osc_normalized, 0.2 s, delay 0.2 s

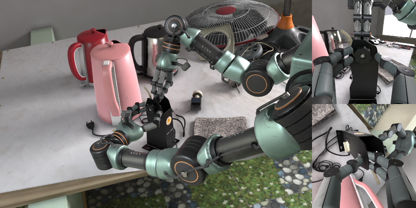R 604 -59 205, 6 49 -87, 2 87 49, 1, tips 0 -9 142, 12 10 145, -12 9 144. L 603 13 184, -7 -100 2, -100 7 -5, 46, tips 0 32 146, 12 -31 147, -12 -31 146. Camera -48 902 1004, 47 -66 -58, -85 -52 -9

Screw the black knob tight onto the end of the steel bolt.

[0.000, 0.000, 0.000, 0.000, 0.000, 0.000, 1.00, 0.000, 0.000, 0.000, 0.000, 0.000, 0.000, 0.000, 0.000, 0.000, 0.000, 0.000, 0.000, 0.000, 0.000, 0.000, 0.54, 0.000, -0.066, 0.000, 0.000, 0.064, 0.000, 0.000, 0.060, 0.000]
